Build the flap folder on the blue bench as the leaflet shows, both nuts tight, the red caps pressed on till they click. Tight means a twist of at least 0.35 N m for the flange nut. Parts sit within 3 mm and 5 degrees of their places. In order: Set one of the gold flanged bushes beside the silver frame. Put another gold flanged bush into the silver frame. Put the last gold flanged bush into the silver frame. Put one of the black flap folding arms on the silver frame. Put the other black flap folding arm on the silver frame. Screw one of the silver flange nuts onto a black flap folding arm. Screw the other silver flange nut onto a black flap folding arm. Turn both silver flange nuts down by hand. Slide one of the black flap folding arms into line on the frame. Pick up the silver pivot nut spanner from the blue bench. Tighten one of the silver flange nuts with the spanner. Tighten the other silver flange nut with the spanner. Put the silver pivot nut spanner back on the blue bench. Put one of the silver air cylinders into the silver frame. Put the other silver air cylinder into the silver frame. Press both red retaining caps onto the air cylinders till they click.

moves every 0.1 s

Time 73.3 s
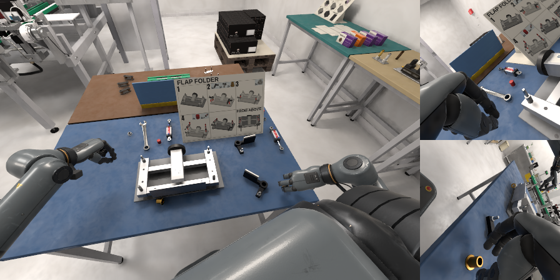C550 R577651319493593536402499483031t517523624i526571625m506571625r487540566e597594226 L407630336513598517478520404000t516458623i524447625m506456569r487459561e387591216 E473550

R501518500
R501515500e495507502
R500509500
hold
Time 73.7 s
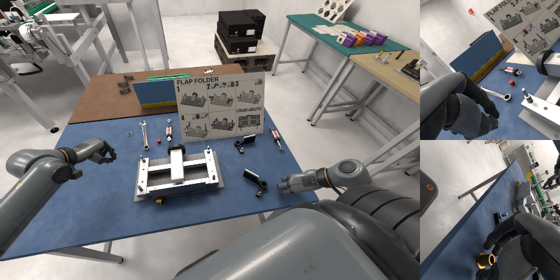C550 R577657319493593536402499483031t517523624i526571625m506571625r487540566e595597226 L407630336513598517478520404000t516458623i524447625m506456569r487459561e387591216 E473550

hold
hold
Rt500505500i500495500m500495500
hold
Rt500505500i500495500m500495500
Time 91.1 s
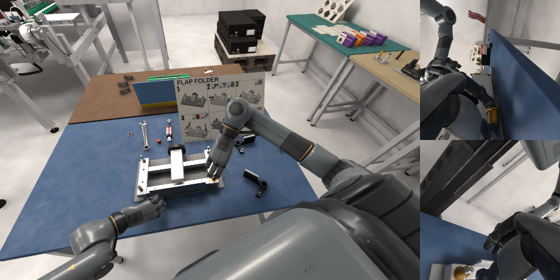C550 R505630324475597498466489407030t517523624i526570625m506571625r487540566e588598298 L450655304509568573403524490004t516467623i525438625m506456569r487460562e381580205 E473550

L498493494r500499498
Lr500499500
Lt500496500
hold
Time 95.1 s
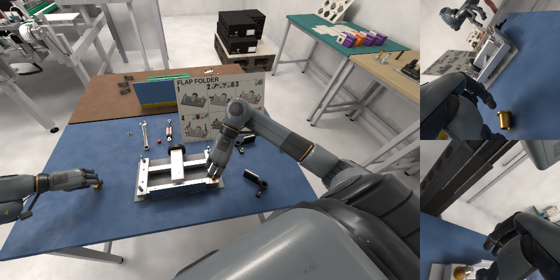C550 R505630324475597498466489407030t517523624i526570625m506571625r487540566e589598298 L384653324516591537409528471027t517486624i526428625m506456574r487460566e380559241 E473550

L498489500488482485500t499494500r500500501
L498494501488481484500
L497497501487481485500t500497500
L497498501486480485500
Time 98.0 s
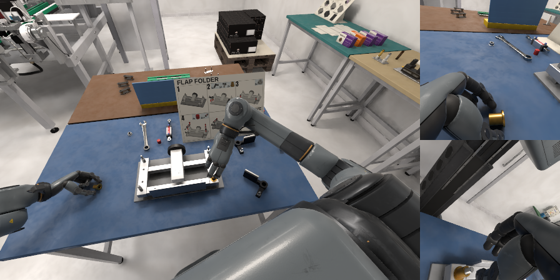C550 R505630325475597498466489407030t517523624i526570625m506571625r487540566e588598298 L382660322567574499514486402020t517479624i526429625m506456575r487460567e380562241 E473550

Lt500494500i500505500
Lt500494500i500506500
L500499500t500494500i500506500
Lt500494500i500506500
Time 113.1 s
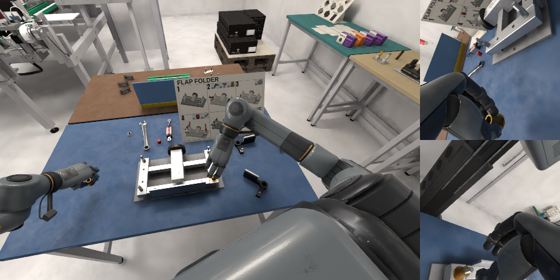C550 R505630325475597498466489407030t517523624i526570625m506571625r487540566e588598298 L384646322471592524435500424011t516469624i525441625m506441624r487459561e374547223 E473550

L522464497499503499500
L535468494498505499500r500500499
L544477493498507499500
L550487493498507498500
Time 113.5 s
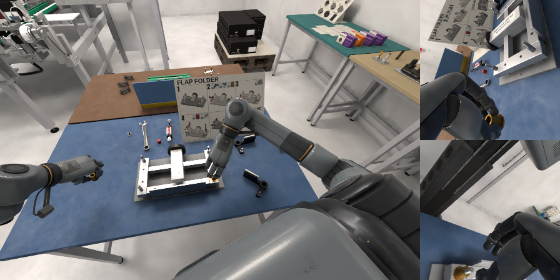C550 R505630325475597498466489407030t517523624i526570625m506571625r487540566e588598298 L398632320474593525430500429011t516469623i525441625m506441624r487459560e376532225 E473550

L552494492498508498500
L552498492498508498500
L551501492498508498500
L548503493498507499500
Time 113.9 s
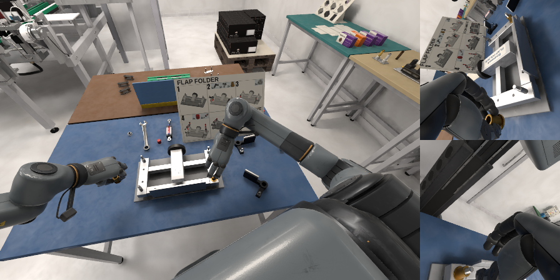C550 R505630325475597498466489407030t517523624i526570625m506571625r487540566e588598298 L421631317479594526422500437011t516469623i525441625m506441624r487459560e378528232 E473550

L542505494498506499500
L529508495499504499500
L517509497500503499500e502507511
L507506499
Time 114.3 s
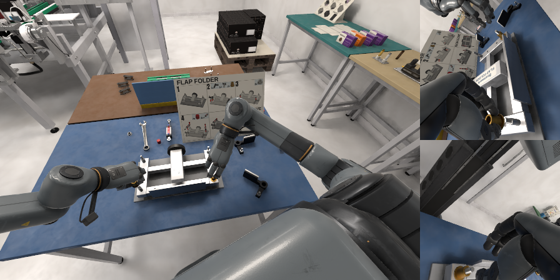C550 R505630324475597498466489407030t517523624i526570625m506571625r487540566e588598298 L434633314481595525418499442011t516469623i525441625m506441624r487459560e380529239 E473550

L501502499
hold
L500500500
L500500500500500499500
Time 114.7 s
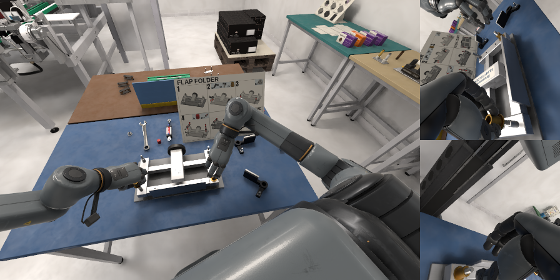C550 R505630325475597498466489407030t517523624i526570625m506571625r487540566e588598298 L435634314482595525418500443011t516469623i525441625m506441624r487459560e380530240 E473550

L500502500500500498500
L499505500501500497500
L499507500501500497500
L499508499
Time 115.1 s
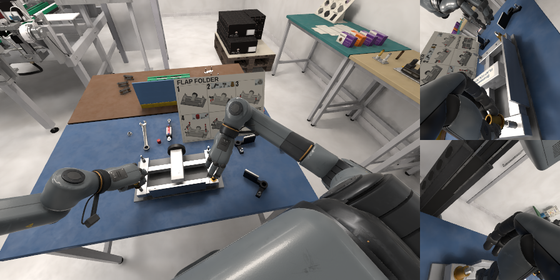C550 R505630325475597498466489407030t517523624i526570625m506571625r487540566e588598298 L435636314486595526418503443011t516469623i525441625m506441624r487459560e378534237 E473550

L500510500500500499500
L501512500
L501513500
L500514500
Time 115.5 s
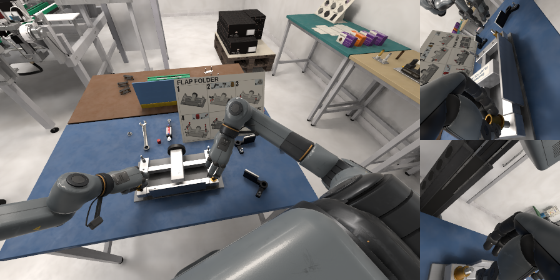C550 R505630325475597498466489407030t517523624i526570625m506571625r487540566e588598298 L435641314486596526418504443011t516469623i525441625m506441624r487459560e378540237 E473550

L499515500
L500513499
L500507499
hold
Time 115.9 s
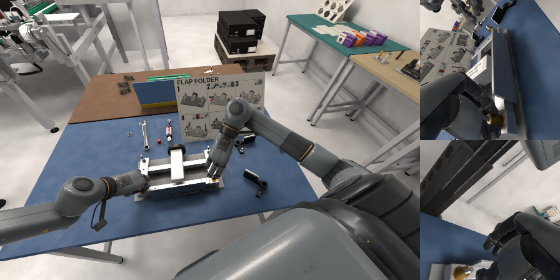C550 R505630325475597498466489407030t517523624i526570625m506571625r487540566e588598298 L435646314486596526418504443011t516469623i525441625m506441624r487459560e377545237 E473550

hold
L500501500t501496499i500503499m500501500
Lt500499500i500501500
Lt500501500i500499500m500499500
Lt500501500i500498500m500499500
Lt500502500i500498500m500498500
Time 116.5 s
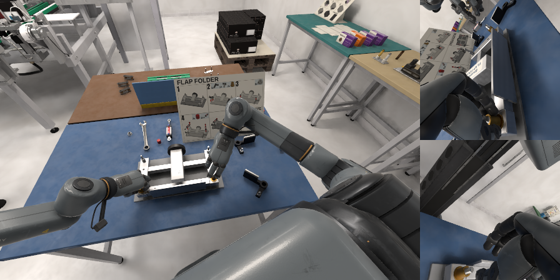C550 R505630325475597498466489407030t517523624i526570625m506571625r487540566e588598298 L435646314486596526418504443014t516470623i525440625m506440624r487459560e377545237 E473550

Lt500503500i500497500m500497500
Lt500506500i501492500m500493500r500500501
Lt501506500i501491499m500492500r500501504
Lt501503500r500501505
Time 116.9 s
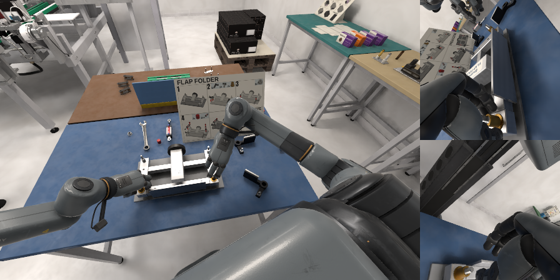C550 R505630325475597498466489407030t517523624i526570625m506571625r487540566e588598298 L435646314486596526418504443026t516475623i525433625m506433624r487459561e377545237 E473550

Lm500497500r500500505
Lr500500503
Lr500500502
L500498500
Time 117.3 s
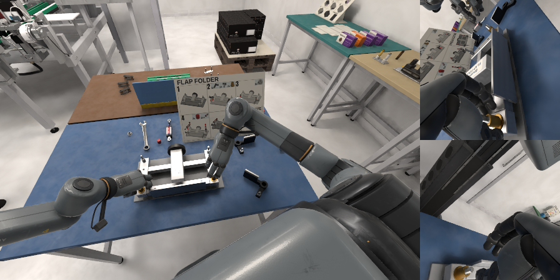C550 R505630325475597498466489407030t517523624i526570625m506571625r487540566e588598298 L435646314486596526418504443030t517476623i526430624m506430624r487460566e377545237 E473550

L500490500
L500481500
L500472500
L500468500
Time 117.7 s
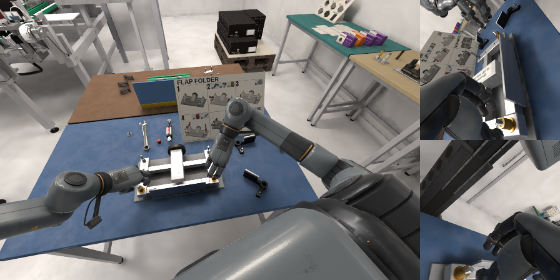C550 R505630325475597498466489407030t517523624i526570625m506571625r487540566e588598298 L435637315486595526418504443030t517476623i526430624m506430624r487460567e378538237 E473550

L500472500
L500481500
L500491500
hold
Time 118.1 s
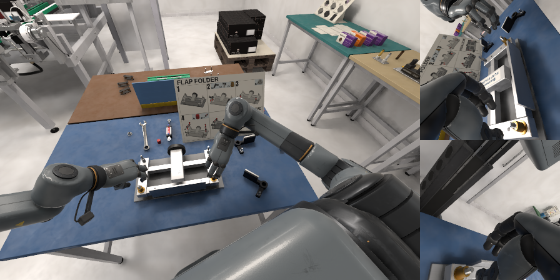C550 R505630325475597498466489407030t517523624i526570625m506571625r487540566e588598298 L435630314486596526418504443030t517476623i526430624m506430624r487460567e379530235 E473550

hold
hold
B500500496
B500500487
B500500474
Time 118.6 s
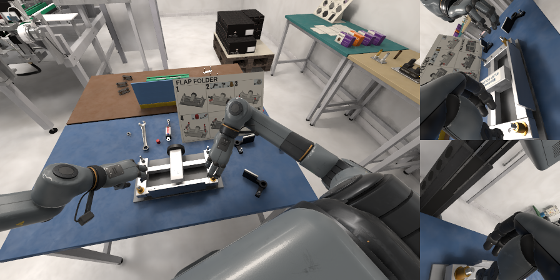C550 R505630325475597498466489407030t517523624i526570625m506571625r487540566e589598299 L435630314486596526418504443030t517476623i526430624m506430624r487460567e379530236 E473550

L501500501 B500500461
R502500501 B500500450
B500500441
R502500500 L502499500 B500500433
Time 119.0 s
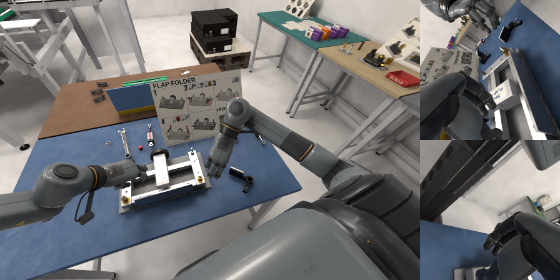C550 R505630325475597498466489407030t517523624i526570625m506571625r487540566e591598296 L435630315486596526418504443030t517476623i526430624m506430624r487460567e379530239 E473550

B500500428
L501500500 B500500424
B500500423
B500500423
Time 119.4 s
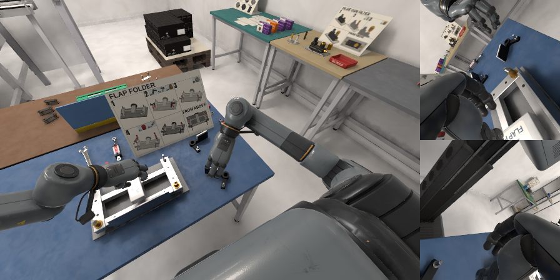C550 R505630325475597498466489407030t517523624i526570625m506571625r487540566e589598298 L435630315486596526418504443030t517476623i526430624m506430624r487460567e379530236 E473550

B500500426
B500500431
B500500438
B500500447
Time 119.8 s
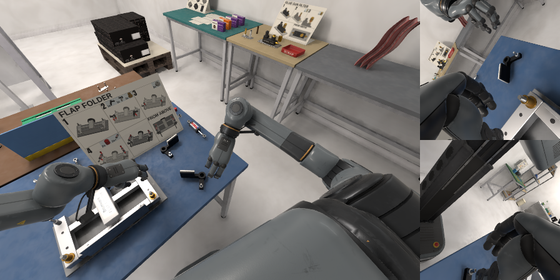C550 R505630325475597498466489407030t517523624i526570625m506571625r487540566e588598298 L435630315486596526418504443030t517476623i526430624m506430624r487460567e379530236 E473550

L499500499 B500500458
R499500499 B500500470
B500500483
R498500499 L499500499
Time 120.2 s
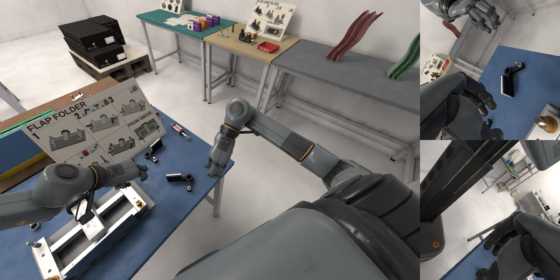C550 R505630324475597498466489407030t517523624i526570625m506571625r487540566e588598298 L435630315486596526418504443030t517476623i526430624m506430624r487460567e379530236 E473550

L498500499
hold
hold
hold
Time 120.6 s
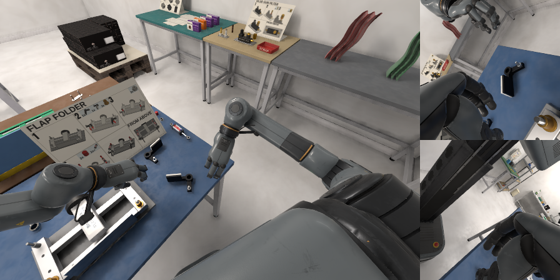C550 R505630324475597498466489407030t517523624i526570625m506571625r487540566e589598298 L435630315486596526418504443030t517476623i526430624m506430624r487460567e379530235 E473550

hold
E511500
E535499
E568498
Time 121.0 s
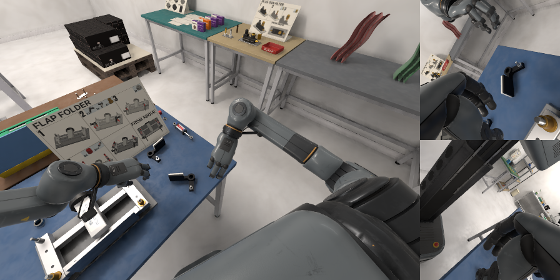C550 R507630324475597498464489407030t517523624i526570625m506571625r487540566e590598296 L437630316487596526417504445030t517476623i526430624m506430624r487460567e379530238 E475550

E601497
E625497
E637497
E635497
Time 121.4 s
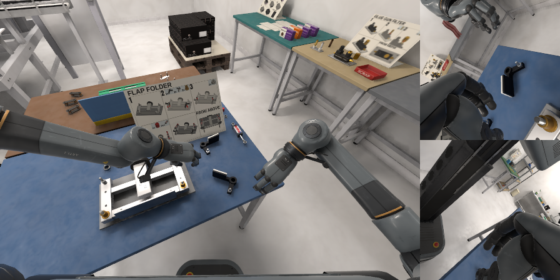C550 R545630313476597509429489431030t517523624i526570625m506571625r487540566e609598253 L478630334499596529401504485030t517476623i526430624m506430624r487460567e393530288 E499550

E619497
E591498
E555499
hold
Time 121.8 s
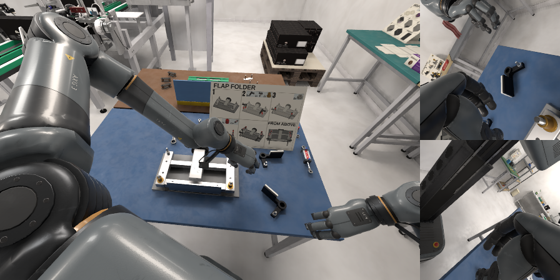C549 R579631281483597519404489473030t517523624i526570625m506571625r487540566e606598198 L530631332513596526406504533030t517476623i526430624m506430624r487460567e433530332 E528549

hold
hold
hold
hold
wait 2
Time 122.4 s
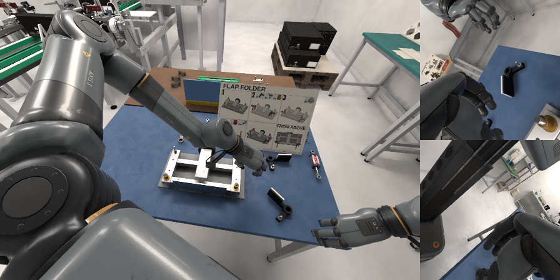C549 R581631277485597520403489479030t517523624i526570625m506571625r487540566e604598192 L536631330515596525408504539030t517476623i526430624m506430624r487460567e439530335 E531549

Re511486497
Re521472495
Re523465496
Re521464498
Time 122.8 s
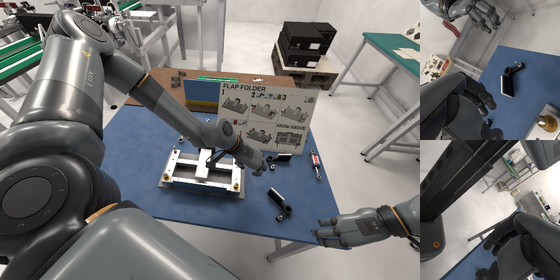C549 R581631276485597520403489479030t517523624i526570625m506571625r487540566e611589191 L536631330515596525408504539030t517476623i526430624m506430624r487460567e439530335 E531549

R500499500e518465500
Re516466502
Re514467503
Re512468505
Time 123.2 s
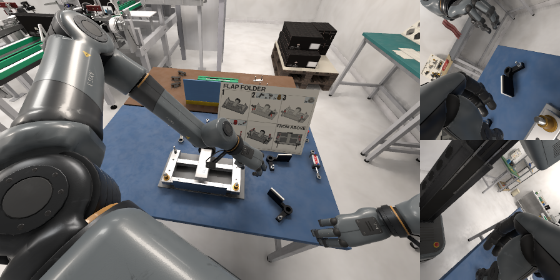C549 R581631276485597519403489479030t517523624i526570625m506571625r487540566e618574192 L536631330515596525408504539030t517476623i526430624m506430624r487460567e439530335 E531549

Re510470507
R500500501501500500500e508472507
Re506475506
Re505476507
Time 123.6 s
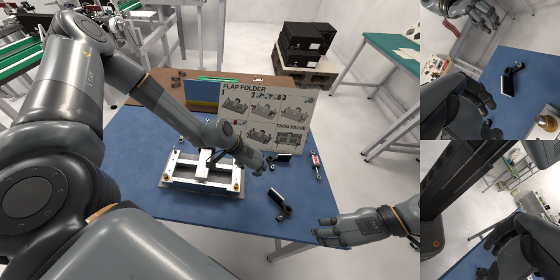C549 R581631277485597520403489479030t517523624i526570625m506571625r487540566e622561194 L536631330515596525408504539030t517476623i526430624m506430624r487460567e439530335 E531549

Re504478506
Re504478509
Re503480509
R501499500e502480507
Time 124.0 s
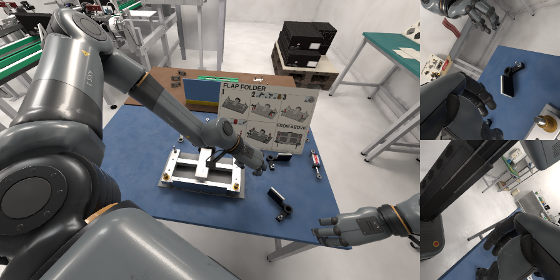C549 R581630277484597520403489479030t517523624i526570625m506571625r487540566e623552198 L536630330515596525408504539030t517476623i526430624m506430624r487460567e439530335 E531549

Re501481508 Le501500501
Re501482508
Re500483510
Re500483508
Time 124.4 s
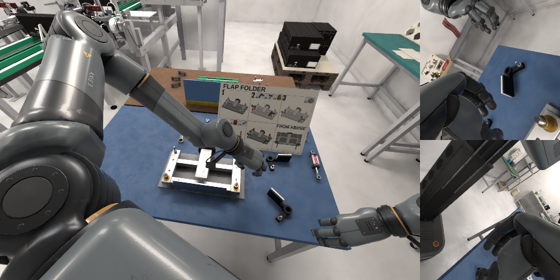C549 R581631277484597520403489479030t517523624i526570625m506571625r487540566e624544202 L536631330515596525408504539030t517476623i526430624m506430624r487460567e439530335 E531549

Re499484510
Ri500501500e499483510
R499500502499503500500t499499500i500502500m500501500 L494500503500499500500
R498501504498508501500 L486499507501497500500
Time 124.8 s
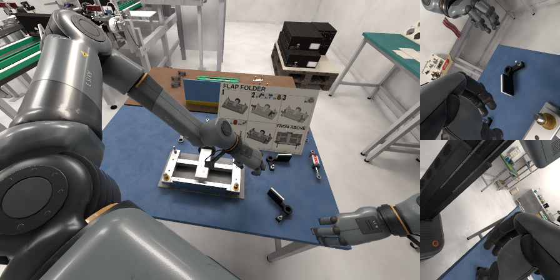C549 R581631277485597519402488482032t517522624i526571625m506571625r487540566e623538205 L534631331514596526407504538030t517476623i526430624m506430624r487460567e438530335 E531549

R496503506497515502500m500501500 L476499513501495501500
R495503509496521502500 L467498518501492501500
R495503511496525503500 L460497522502491501500
R494503513496527503500 L456497524502491501500
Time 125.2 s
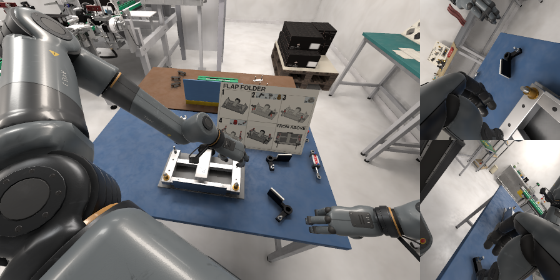C549 R580632281487598518402485510033t517522624i526572625m506572625r487540566e623539203 L521630338511595529404502528030t517476623i526430624m506430624r487460567e426528330 E531549

R494504513495528503500 L455498525502490502500
R494504513495528503500 L455498524502490502500
R494504513496528503500 L456497523502490501500
R494504513496528503500 L455498522502490501500
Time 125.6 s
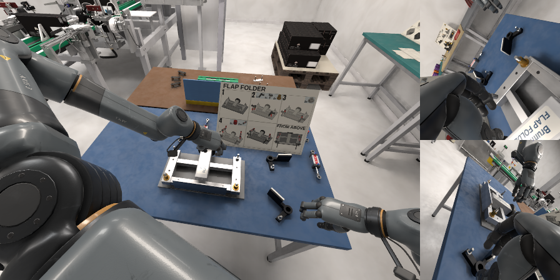C549 R577634287490598515415484550033t517522624i526572625m506572625r487540566e623540201 L501628349505594533401500514030t517476623i526430624m506430624r487460567e411526318 E531549

R494504513496528502500 L454498520502490502500
R494504513496528502500 L453499520502490502500
R494503514497528502500 L452499519502489502500
R494504513497528502500 L452499516502490501500e479506466
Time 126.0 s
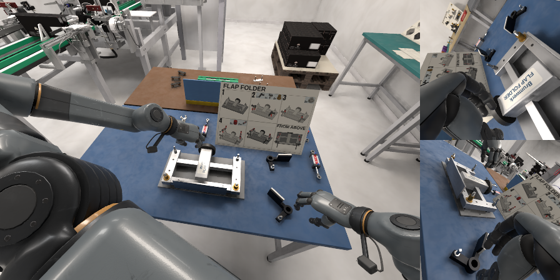C549 R574636293492599511448486585033t517522624i526572625m506572625r487540566e624540203 L478627358497593537400498496030t517476623i526430624m506430624r487460567e398530304 E531549

R493504513497529501500e501503513 L450498515503490501500e483501468
R493503513497528501500 L449498513503490502500e486499468
R494504512496528501500 L450498512504490501500e488499468
R494504514497528500500 L450498511504490501500e489502468
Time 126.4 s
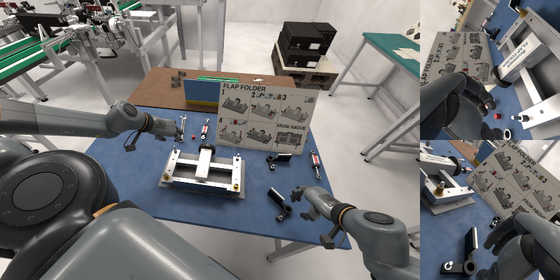C549 R572638299494600508489491599033t516522624i526572625m506572625r487540566e624542211 L456626364491591540402498482030t517476623i526430624m506430624r487460567e391530290 E531549

R493504514497528500500 L449499509503490501500e490505468
R493504513498528500500 L450498507503490500500
R493504514498529500500 L449498505504490501500
R493504514497529499500 L450498504504491501500
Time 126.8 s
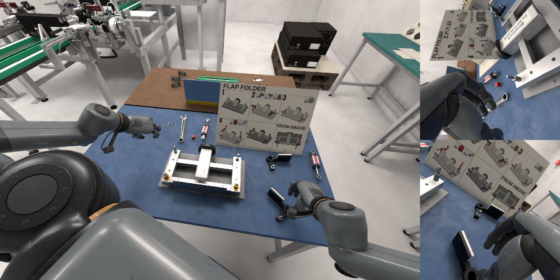C549 R569640305497600505531496595033t516522624i526572625m506572625r487540566e624548223 L433625367484589543406498467030t517476623i526430624m506430624r487460567e388533275 E531549

R493504514497528499500 L452498504504491501500
R493504514498528499500e487516538 L456499504503491500500e499502481
R493503513498527499500e485515537 L465499504502493500500e500498489
R493502513498525499500e484515533 L475499503502495501500e500499492
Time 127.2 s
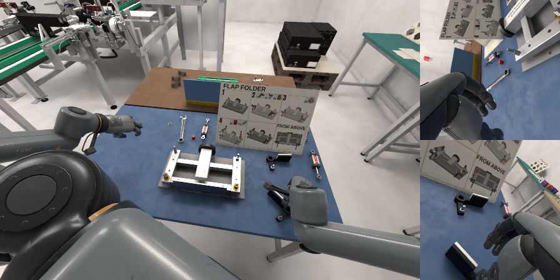C549 R567641309499600502563499578033t516522624i526572625m506572625r487540566e619556239 L417625368479587544410500457030t517476623i526430624m506430624r487460567e387535267 E531549

R494503510498520500500 L487499501e500501495
R496502507499514500500 Le500500498
R499501504499508499500
hold
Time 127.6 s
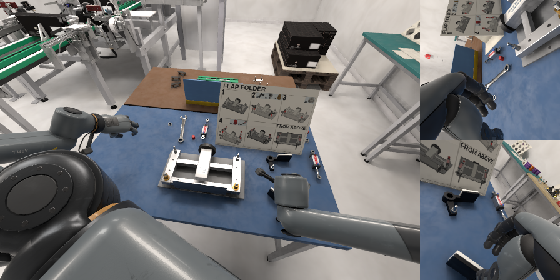C549 R566642312500600500579500562033t516522624i526572625m506572625r487540566e614560247 L414624368478587545410500456030t517476623i526430624m506430624r487460567e387535266 E531549

hold
hold
R497506499
R494513498500499501500
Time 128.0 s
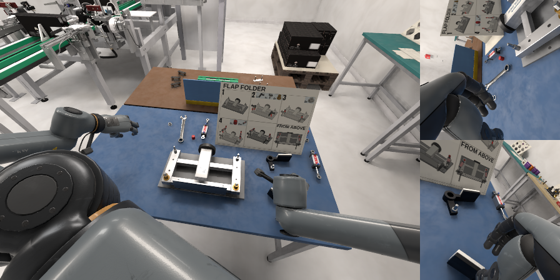C549 R565644312500600500579500562033t516522624i526572625m506572625r487540566e614561247 L414624368478587545410500456030t517476623i526430624m506430624r487460567e387535266 E531549

R495521498
R498525499
R499522500
R500515500e497506502
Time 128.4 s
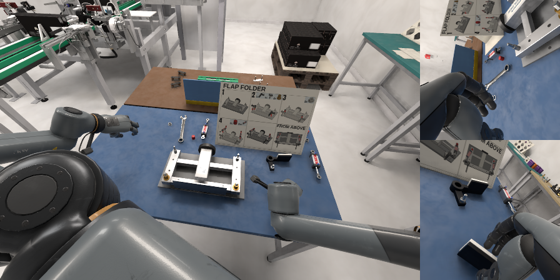C549 R564653312499600500579501562033t516522624i526572625m506572625r487540566e612567248 L414624368478587545410500456030t517476623i526430624m506430624r487460567e387535266 E531549

R500508499e499501501
hold
hold
hold
Rt500507500i500495500m500495500
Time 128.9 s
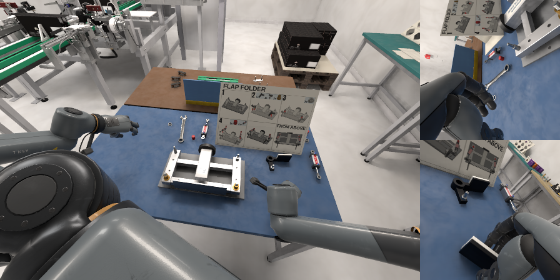C549 R564655312499600500579501562032t516522624i526572625m506572625r487540566e611567248 L414625368478587545410500456030t517476623i526430624m506430624r487460567e387535266 E531549

hold
Rt500507500i499495500m500495500
Rt500506500i499495500m500495500
Rt500506500i499495500m500495500
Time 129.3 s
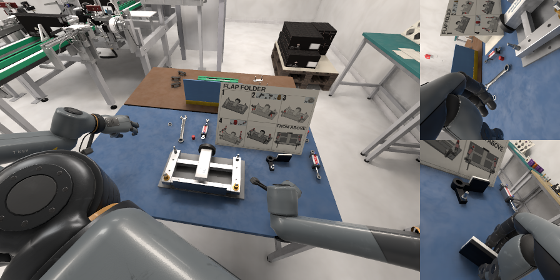C549 R564655312499600500579501562016t517531624i525565625m506565625r487540566e611567248 L414625368478587545410500456030t517476623i526430624m506430624r487460567e387535266 E531549

Rt500506500i499494500m500494500
Rt500506500i499494500m500494500
Ri499494500m500497500
Rt502519493i499491497m500492496r500500499
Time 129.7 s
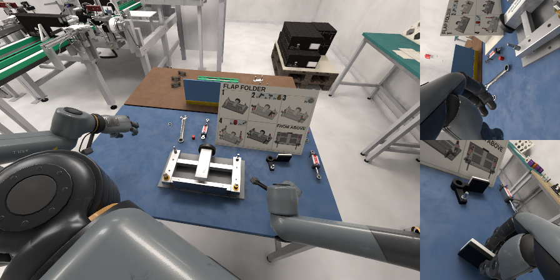C549 R564655312499600500579501562009t516534625i525560626m506561626r487540566e611567248 L414625368478587545410500456030t517476623i526430624m506430624r487460567e387535266 E531549

R500501500t505536481i499483492m500483490r500500497
Rt508547469i498476487m500477486
Rr500500497
R500494500500499500500t509544472r500500497
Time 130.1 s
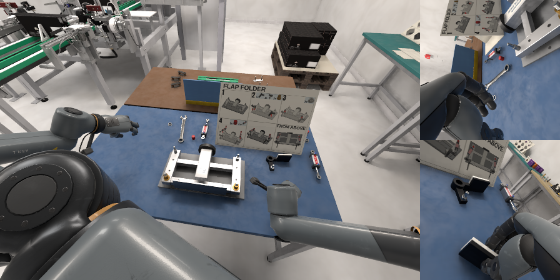C549 R564655312499600500578501562005t515538623i525560625m506560625r487540563e611567248 L414625368478587545410500456030t517476623i526430624m506430624r487460567e387535266 E531549

R500485500r500500497
R499473500500498500500i498475488r500500497
R497461500500496500500e508477496
R494456500500490500500r500501497e509470495
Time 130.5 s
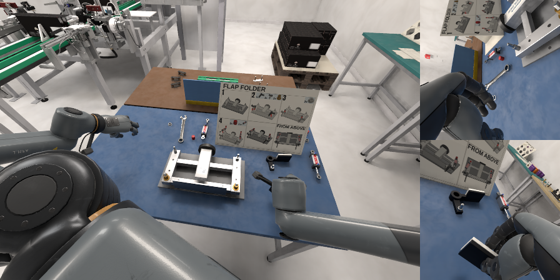C549 R563642312499600500575500566005t516538623i525560625m506560625r487540559e614561247 L414625368478587545410500456030t517476623i526430624m506430624r487460567e387535266 E531549

R489457499500482500500e509469492
R485465499500477500500
R483476499500474500500r500501499
R483487499500473500500
